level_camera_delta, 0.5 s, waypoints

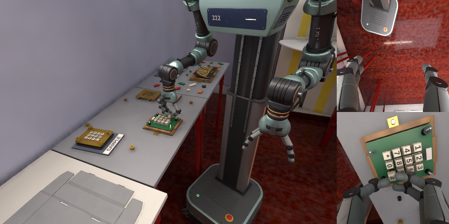R -22 569 886, 0 100 0, -80 0 61, 6, tips 0 -14 130, 12 12 132, -12 6 130. L 318 506 524, 0 100 0, 85 0 -52, 126, tips 0 75 145, 12 -74 147, -12 -74 147. Base. Camera 621, -3 53 85, 100 6 0

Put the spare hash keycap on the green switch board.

R500507500500499500494t500502499i500495497m500500501 L499500501500500500500 B500500500
